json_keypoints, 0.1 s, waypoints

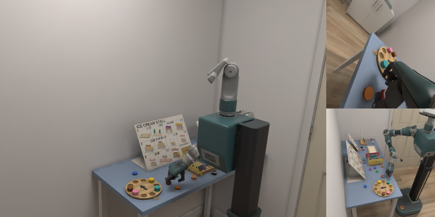R 360 1 39, 25 -6 -97, 27 96 1, 27, tips 16 18 107, 16 76 108, 6 44 74, -10 40 66, -21 39 59. Base. Camera -730 1030 910, 73 -62 -28, -64 -77 4
{"arm": {"points": [329.6, 8.6, 155.3, 353.5, -21.4, 39.2, 366.3, 23.7, 39.6], "thumb": [16.1, 17.9, 106.6], "index": [16.1, 75.9, 107.7], "middle": [6.4, 43.8, 74.3], "ring": [-9.8, 39.8, 65.7], "little": [-21.2, 39.1, 59.4]}, "base": [0.0, 0.0, 0.000]}

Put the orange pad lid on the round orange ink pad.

{"arm": {"points": [316.4, -18.2, 144.1, 345.0, -48.7, 29.2, 356.1, -2.9, 29.5], "thumb": [16.0, 17.9, 106.6], "index": [16.6, 76.2, 107.4], "middle": [6.4, 43.8, 74.6], "ring": [-9.8, 39.9, 66.0], "little": [-20.9, 39.1, 59.5]}, "base": [-0.1, 0.3, 0.001]}
